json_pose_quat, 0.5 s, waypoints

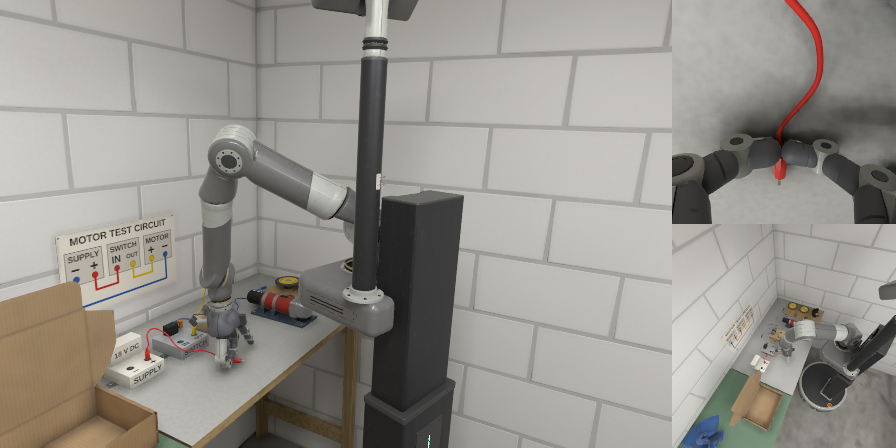R 399 213 864, -4 -11 -99, 65 -76 6, 0, tips 0 -15 157, 30 116 165, 0 8 158, -30 112 168. Base. Camera -651 848 1561, 69 -69 -22, -71 -71 3
{"arm": {"position": [0.399, 0.213, 0.864], "rotation": [0.044, 0.938, 0.342, -0.039], "gripper": 0.000, "thumb": [0.000, -0.015, 0.157], "index": [0.030, 0.116, 0.165], "middle": [0.000, 0.008, 0.158], "ring": [-0.030, 0.112, 0.168]}, "base": [0.000, 0.000, 0.000]}

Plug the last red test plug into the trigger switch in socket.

{"arm": {"position": [0.398, 0.214, 0.898], "thumb": [0.000, -0.006, 0.153], "index": [0.030, 0.100, 0.175], "middle": [0.000, -0.004, 0.152], "ring": [-0.030, 0.099, 0.175]}}
